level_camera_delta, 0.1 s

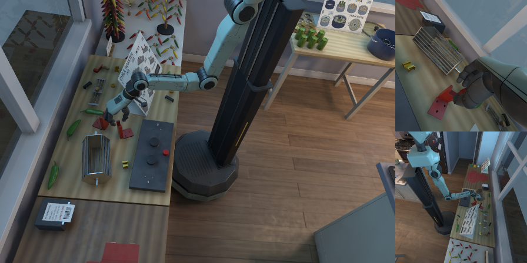R -231 1213 878, 0 100 0, -90 0 -43, 35, tips 20 29 149, 31 83 150, 8 83 150, -13 48 80. Base. Camera 1352, 12 81 57, 99 -15 0

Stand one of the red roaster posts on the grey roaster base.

R501517499t500500500i500500500m500500500r500500500
